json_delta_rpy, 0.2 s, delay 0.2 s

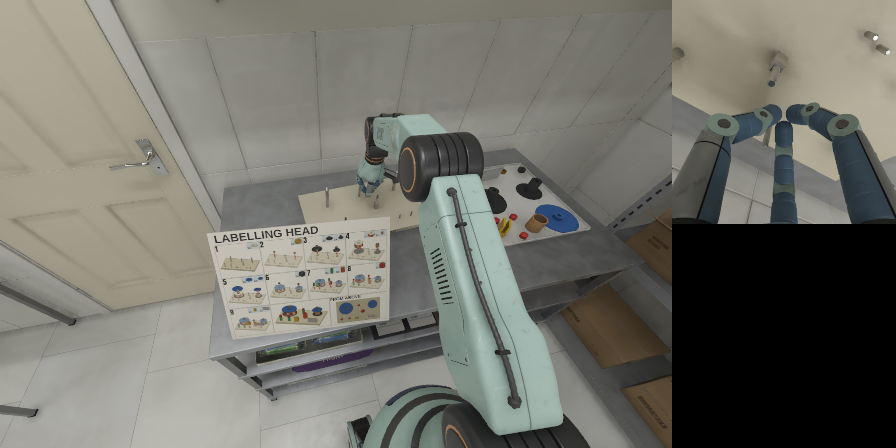R 692 -61 938, 13 0 -99, -19 98 -3, 6, tips 0 -11 147, 10 5 146, -9 5 147. Base. Head -12 50. Camera 45 194 1564, 63 -14 -76, -21 -98 0

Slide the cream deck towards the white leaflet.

{"arm": {"position": {"x": 0.0, "y": 0.0, "z": -17.1}}}
